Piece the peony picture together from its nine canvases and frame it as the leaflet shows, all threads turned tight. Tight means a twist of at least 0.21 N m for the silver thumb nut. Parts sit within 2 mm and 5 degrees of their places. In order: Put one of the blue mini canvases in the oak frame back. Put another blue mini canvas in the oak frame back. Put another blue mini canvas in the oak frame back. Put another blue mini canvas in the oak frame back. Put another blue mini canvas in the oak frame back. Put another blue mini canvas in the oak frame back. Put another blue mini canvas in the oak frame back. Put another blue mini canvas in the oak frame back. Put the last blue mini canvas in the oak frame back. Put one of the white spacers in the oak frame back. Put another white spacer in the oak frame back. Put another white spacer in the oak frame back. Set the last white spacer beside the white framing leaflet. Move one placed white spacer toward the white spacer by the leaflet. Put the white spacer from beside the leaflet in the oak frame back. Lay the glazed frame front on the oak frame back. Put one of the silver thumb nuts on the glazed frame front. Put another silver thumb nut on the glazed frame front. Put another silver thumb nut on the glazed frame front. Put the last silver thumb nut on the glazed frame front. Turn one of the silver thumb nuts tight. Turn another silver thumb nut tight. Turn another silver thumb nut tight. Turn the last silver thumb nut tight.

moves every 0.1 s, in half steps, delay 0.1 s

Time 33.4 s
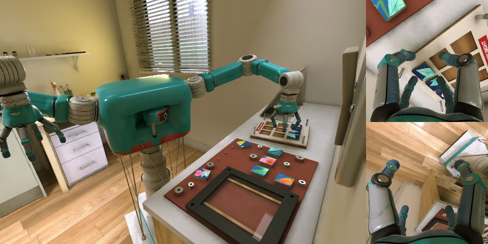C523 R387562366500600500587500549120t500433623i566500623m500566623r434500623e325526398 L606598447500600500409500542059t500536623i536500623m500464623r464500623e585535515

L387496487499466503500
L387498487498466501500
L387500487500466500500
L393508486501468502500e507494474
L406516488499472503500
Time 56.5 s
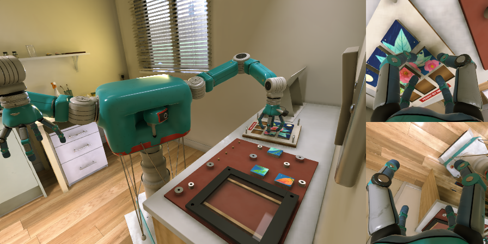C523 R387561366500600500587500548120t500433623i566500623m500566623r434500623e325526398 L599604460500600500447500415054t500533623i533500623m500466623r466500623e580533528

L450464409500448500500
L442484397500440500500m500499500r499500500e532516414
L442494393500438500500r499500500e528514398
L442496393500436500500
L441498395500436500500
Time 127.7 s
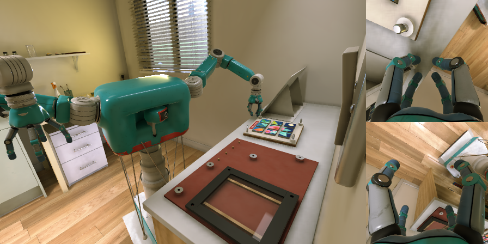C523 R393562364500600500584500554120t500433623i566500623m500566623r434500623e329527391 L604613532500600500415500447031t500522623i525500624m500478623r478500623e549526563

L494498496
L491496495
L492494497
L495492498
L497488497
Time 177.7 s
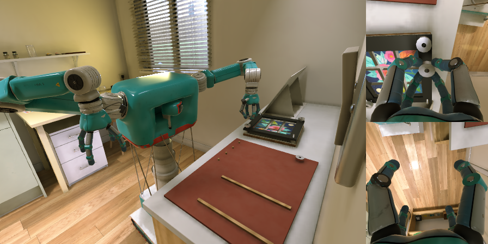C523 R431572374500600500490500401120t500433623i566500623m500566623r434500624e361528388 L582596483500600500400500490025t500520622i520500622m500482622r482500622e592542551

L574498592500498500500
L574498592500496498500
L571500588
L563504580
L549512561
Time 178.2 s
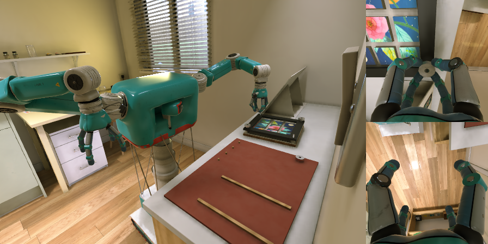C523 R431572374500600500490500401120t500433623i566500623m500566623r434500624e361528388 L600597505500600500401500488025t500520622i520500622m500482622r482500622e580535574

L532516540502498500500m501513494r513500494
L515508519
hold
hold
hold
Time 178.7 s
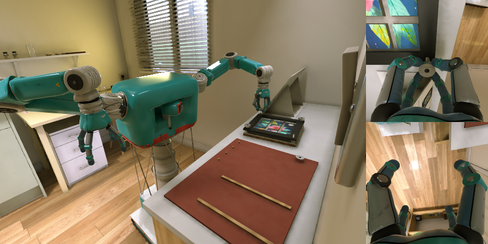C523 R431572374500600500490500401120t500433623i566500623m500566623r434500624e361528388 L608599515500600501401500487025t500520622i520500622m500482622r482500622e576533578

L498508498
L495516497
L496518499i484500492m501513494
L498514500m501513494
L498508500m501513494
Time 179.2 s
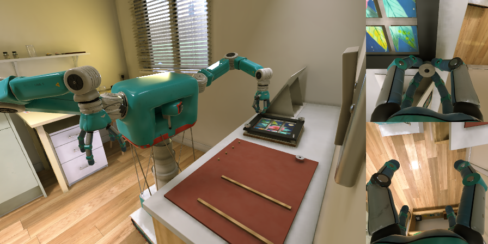C523 R431572374500600500490500401120t500433623i566500623m500566623r434500624e361528388 L607603514500600501401500487025t500520622i520500622m500482622r482500622e577534577

Lm501513494
Lm501513494
Lm501513494
Lm502513494
L500498500m502513494
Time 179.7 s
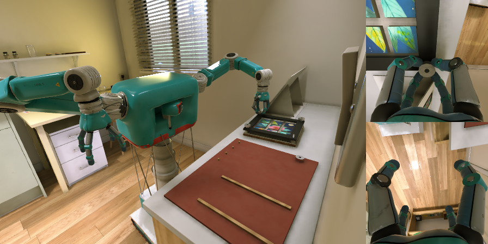C523 R431572374500600500490500401120t500433623i566500623m500566623r434500624e361528388 L607604514500600501401500487025t500520622i520500622m500482622r482500622e577534577

L500502500t500493497i488500495m501510496r510500496
Lt500498499i496500498m500503499r503500499
L498500500t500501500i501500500m500499500r499500500
Lt500502500i502500500m500498500r498500500
Lt500503500i503500500m500497500r497500500
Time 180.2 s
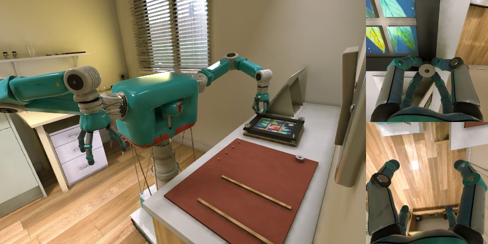C523 R431572374500600500490500401120t500433623i566500623m500566623r434500624e361528388 L607604514500600501401500487028t500521622i521500622m500480623r480500623e577534577

L500496500t500503500i503500500
L500490500t500502500
L500482500m500497500r497500500
L500476502t500502500i502500500r497500500
L500472502m500497500
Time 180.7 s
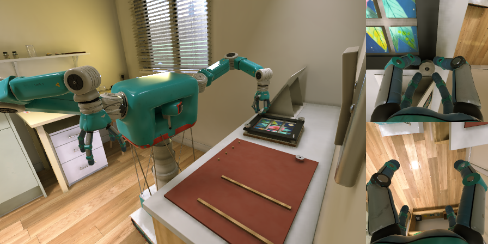C523 R431572374500600500490500401120t500433623i566500623m500566623r434500624e361528388 L607602514500600501401500487034t500524622i524500622m500477623r477500623e577534577

L498470502t500502501i502500501
L498480500r499500501
hold
L500498500r499500500
Lm500499501
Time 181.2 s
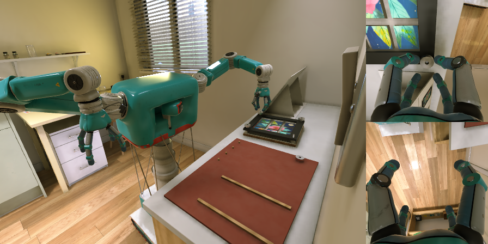C523 R431572374500600500490500401120t500433623i566500623m500566623r434500624e361528388 L607598514500600501401500487038t500526623i526500623m500474623r474500623e576533578

B499500501
B492500507
B480500519
R495496505 L495494507 B467499532
R497496505 B455499544
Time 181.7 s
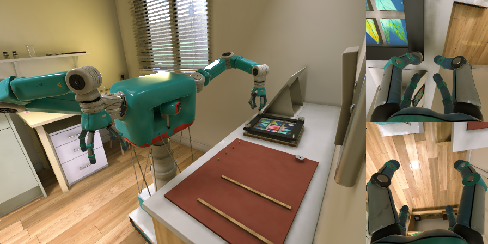C523 R430572377499600500493500400120t500433623i566500623m500566623r434500624e360528389 L602598523500600501401500484040t500526623i526500623m500473624r474500623e571533583

B447500552
L498498502 B442500560
B442500566
R500498502 B445501566
B452502562
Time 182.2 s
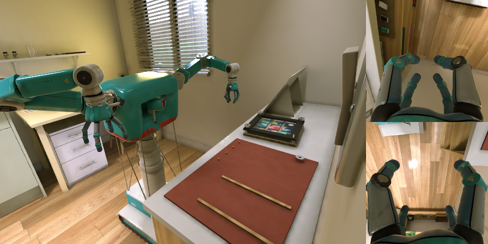C523 R425572394500600500509500400120t500433623i566500623m500566623r434500624e355528393 L572597565500600500405500469039t500526623i526500623m500473624r474500623e533533618

B463502557
R500498498 B476502546
B490502533
B504502527
L504500496 B515502528
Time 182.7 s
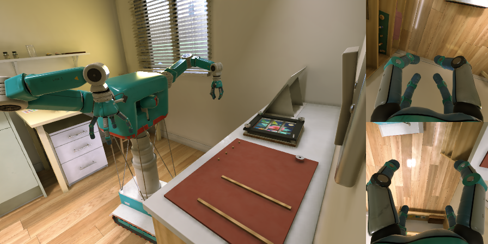C523 R428572402500600500520500402120t500433623i566500623m500566623r434500624e358528394 L554597588500600500409501458039t500526623i526500623m500473624r474500623e505533639

B524502534
R500498500 B532503540
B539503546
B543504554
L499498502 B546505561
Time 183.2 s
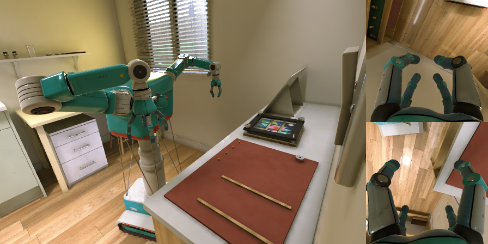C523 R467572399500600500539500408120t500433623i566500623m500566623r434500624e394528379 L554598607500600501419500441039t500526623i526500623m500473624r474500623e497533647

B546506558
B544507550
B540509541
B533510529
B525511515
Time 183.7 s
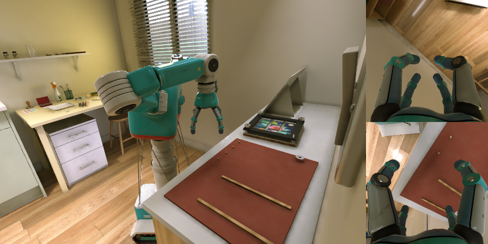C523 R519572406499600500562500421120t500433623i566500623m500566623r434500624e455528368 L549598629500600501437500422039t500526623i526500623m500473624r474500623e483533653

R494496499 L499496497 B517512500
R494496498501500498500
hold
hold
hold
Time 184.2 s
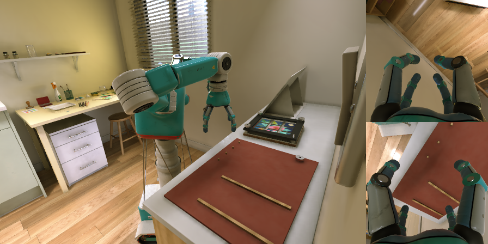C523 R526572407500600500563500423120t500433623i566500623m500566623r434500624e467528367 L552598630500600501439500421039t500526623i526500623m500473624r474500623e485533653

hold
hold
hold
R500498500
hold
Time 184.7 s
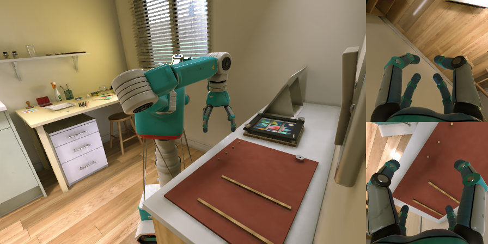C523 R526572407500600500563500422120t500433623i566500623m500566623r434500624e467528367 L552598630500600501439500421039t500526623i526500623m500473624r474500623e485533653

hold
B500500500 E496501
E478504
E447509
E413515
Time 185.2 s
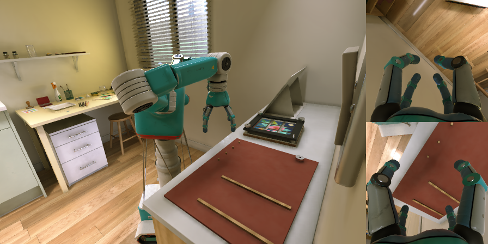C523 R526572407500600500563500422120t500433623i566500623m500566623r434500624e466528367 L552598630500600501439500421039t500526623i526500623m500473624r474500623e485533653

E387519
E375521
E380520
E402516
E437511
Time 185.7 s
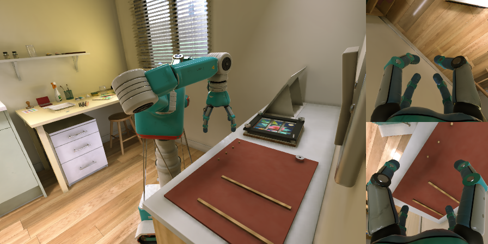C523 R526572407500600500563500422120t500433623i566500623m500566623r434500624e467528367 L553598630500600501439500421039t500526623i526500623m500473624r474500623e486533653

hold
hold
hold
hold
hold
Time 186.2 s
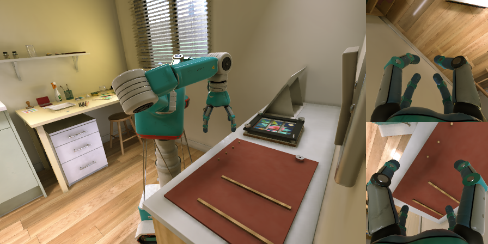C523 R526572407500600500563500422120t500433623i566500623m500566623r434500624e467528367 L553598630500600501439500421039t500526623i526500623m500473624r474500623e486533653

hold
R523506500500502500500t500503500i497500500m500497500r502500500 L498474500t500502500i502500500m500498500r498500501
R549514500500506500500t500511500i489500500m500489500r510500500 L498444499t500511500i510500500m500490500r489500501
R578522498500508500500t500512500i488500500m500488500r511500500 L494418493t500519500i519500500m500482500r481500500
R598528497500510500500t500510500i488500500m500488500r511500499 L481402484t500525500i525500500m500475500r475500500
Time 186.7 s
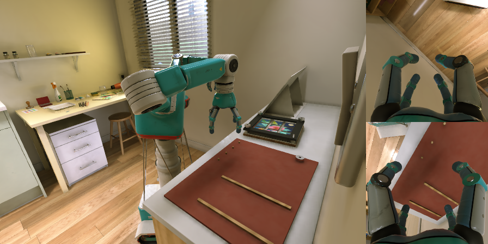C523 R534574407500600500561500421107t500440623i560500623m500560623r439500624e472528367 L552590630500600501439500421050t500532624i531500623m500469624r469500624e485532653

R609534499500512500500t500506500i488500500m500488500r511500500 L457408468t500526499i528500499m500472499r472500499
R614536500500512498500t500504500i488500500m500488500r511500500 L435428449t500524499i525500499m500475499r475500499
R615534499500512498500t500504500i488500500m500488500r512500500 L422458439498500500500t500515499
R615534499500512498500t500506500i488500500m500488500r512500500e596532527 L420484438t500507500
R615534499500512498500t500508500i488500500m500488500r512500500e594530536 L435496449r497500500
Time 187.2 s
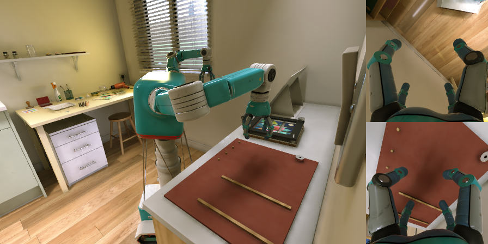C523 R565584406499600501552501414080t500449623i543500623m500543623r455500623e501537368 L537572618500600500439501421117t500566623i565500623m500435623r435500623e475527651

R617534499500512498500t500509500i488500500m500488500r512500500e590528543 L456500464
R617534499500510498500t500509500i489500500m500489500r512500500 L479500481
R615534497497510497500t500512500i495500500m500495500r506500500 L493498496
R605540498497512497500t500512500i496500500m500496500r506500500
R593544499500510498500i499500500m500499500r501500500 L498498500
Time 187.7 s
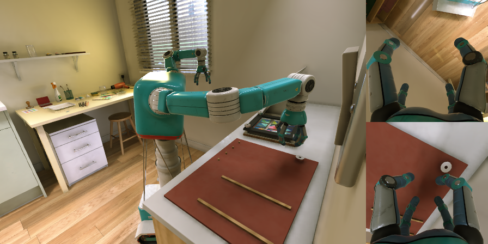C523 R596595405499600500542500409052t500464623i529500623m500529623r470500623e526545381 L529572612500600500439500421119t500567623i566500623m500434623r433500623e469525650

R564544498500506498500t500502499i492500498m500492498r508500498
R535536499t500503500i499500500m500499500r501500500
R514520498t500504500i496500499m500496499r505500499
Rt500508498i492500497m500492497r509500497
Rt500501500i499500500m500499500r501500500
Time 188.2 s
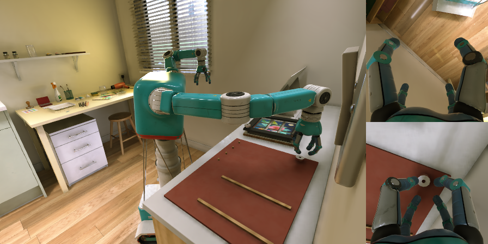C523 R609605405500600500538500408039t500472623i525500622m500525622r475500623e538552393 L529572612500600500439500421119t500567623i566500623m500434623r433500623e469525650

Ri504500501m500504501r496500501
R498498500500502500500t500498501
R494508501500506500500
R491520504502508500500
R490530502501508498500
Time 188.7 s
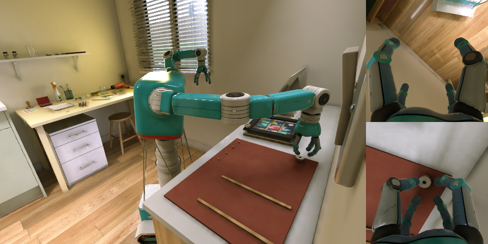C523 R608606405500600500536500407040t500473623i527500623m500527623r473500623e537552392 L529572612500600500439500421119t500567623i566500623m500434623r433500623e469525650

R492534502500506498500t500503500i497500500m500497500r504500500
R496528501t500509500i492500500m500492500r508500500
R498520500t500503499i495500498m500495498r506500498
R498510500t500502500i498500500m500498500r503500500
Rt500504500i496500500m500496500r504500500
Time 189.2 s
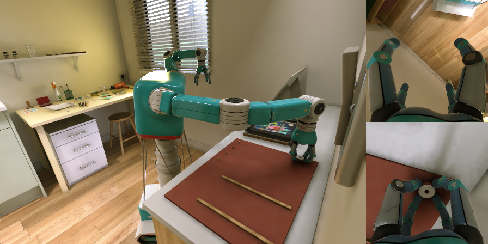C523 R607614405501600500533500405030t500478623i522500622m500522622r479500622e536556391 L529572612500600500439500421119t500567623i566500623m500434623r433500623e469525650

Rt500503501i498500501m500498501
Rt500504501i496500501m500497501r504500501
Rt500501500i499500500m500499500r501500500
Rt500505498i493500497m500493497r508500497
R500494500t500509495i487500493m500486493r514500493
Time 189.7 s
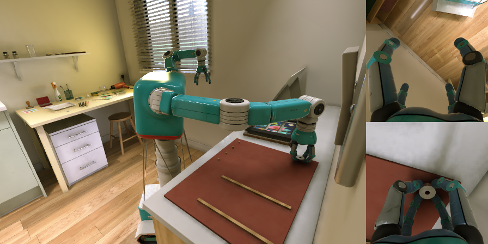C523 R607614405501600500533500405026t500481624i520500623m500520623r481500624e536557391 L529572612500600500439500421119t500567623i566500623m500434623r433500623e469525650

R500474500t500511494i484500492m500484492r516500491e498482500
R499450504i485500493
R504430522i486500493m500486493
R514422546500498502500r514500493
R523440575500496502500
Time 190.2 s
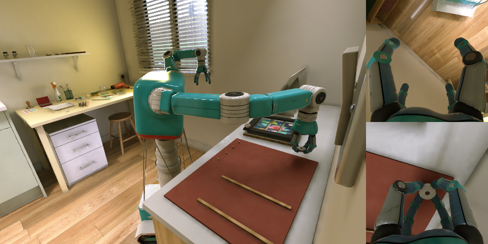C523 R608603409501600500533500406023t500482622i519500622m500519622r483500622e537552392 L529572612500600500439500421119t500567623i566500623m500434623r433500623e469525650

R529466596500494500500
R530488600500494500500
R528500592500496500500
R520510569
R511514545500498500500
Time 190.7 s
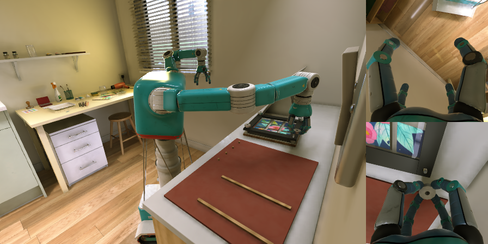C523 R616598433500600500537500407023t500482622i519500622m500519622r483500622e547549409 L529572612500600500439500421119t500567623i566500623m500434623r433500623e469525650

R503510520
hold
hold
hold
R500496500
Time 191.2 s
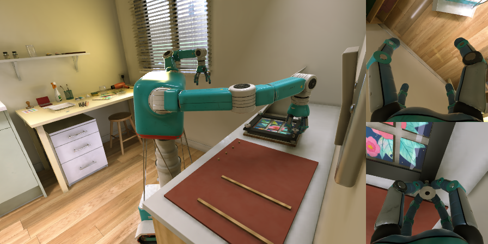C523 R617600437499600500537501407023t500482622i519500622m500519622r483500622e549551414 L529572612500600500439500421119t500567623i566500623m500434623r433500623e469525650

hold
hold
R497506503
R497514505e497504497
R497516503e502502500
